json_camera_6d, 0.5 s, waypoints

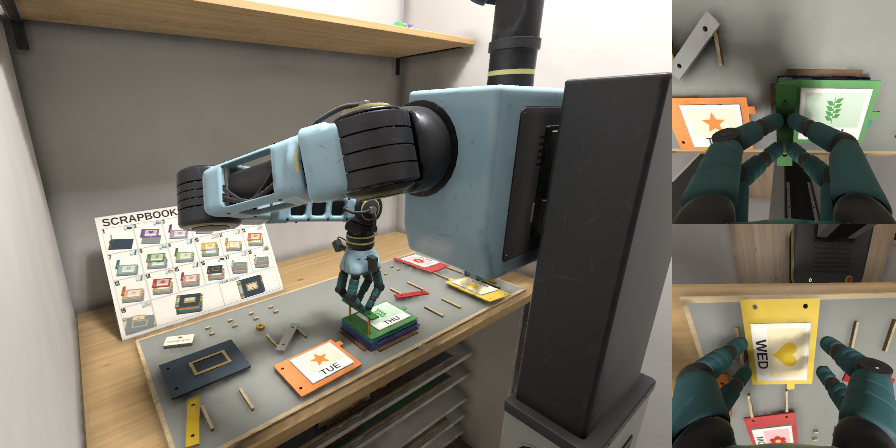R 412 132 1021, -9 97 22, -81 6 -58, 75, tips 19 -45 131, 19 46 131, -19 45 131, -19 -45 131. L 52 174 807, 1 96 29, 81 -18 56, 3, tips 19 11 129, 19 -8 130, -19 -8 130, -19 11 130. Base. Camera 501, -1 -96 -29
{"right": {"position": [0.412, 0.132, 1.021], "rotation": [0.577, 0.225, -0.785, -0.812, 0.056, -0.580], "gripper": 0.075, "thumb": [0.019, -0.045, 0.131], "index": [0.019, 0.046, 0.131], "middle": [-0.019, 0.045, 0.131], "ring": [-0.019, -0.045, 0.131]}, "left": {"position": [0.052, 0.174, 0.807], "rotation": [-0.587, -0.230, 0.776, 0.809, -0.178, 0.560], "gripper": 0.003, "thumb": [0.019, 0.011, 0.129], "index": [0.019, -0.008, 0.130], "middle": [-0.019, -0.008, 0.130], "ring": [-0.019, 0.011, 0.130]}, "base": [0.000, 0.000, 0.000]}

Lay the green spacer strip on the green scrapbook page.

{"right": {"position": [0.412, 0.132, 1.021], "rotation": [0.577, 0.225, -0.785, -0.812, 0.056, -0.580], "gripper": 0.075, "thumb": [0.019, -0.045, 0.131], "index": [0.019, 0.045, 0.131], "middle": [-0.019, 0.045, 0.131], "ring": [-0.019, -0.045, 0.131]}, "left": {"position": [0.052, 0.189, 0.811], "rotation": [-0.587, -0.230, 0.776, 0.810, -0.178, 0.559], "gripper": 0.000, "thumb": [0.019, -0.007, 0.120], "index": [0.019, 0.020, 0.111], "middle": [-0.019, 0.020, 0.111], "ring": [-0.019, -0.019, 0.111]}, "base": [0.000, 0.000, 0.000]}
